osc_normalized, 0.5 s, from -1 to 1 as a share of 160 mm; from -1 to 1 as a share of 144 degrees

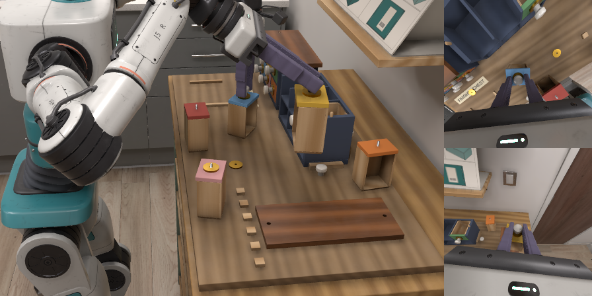R 483 -349 346, 81 -11 -57, -14 -99 -1, 24. L 448 68 141, 0 0 -100, -50 -87 0, 35. Base. Camera 209 -1181 724, 13 85 -51, 99 -14 2

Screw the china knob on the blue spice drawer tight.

[0.000, 0.000, 0.000, 0.000, 0.000, 0.000, 1.00, -0.001, 0.001, 0.009, 0.000, 0.000, 0.252, 0.46, 0.000, 0.000, 0.000]
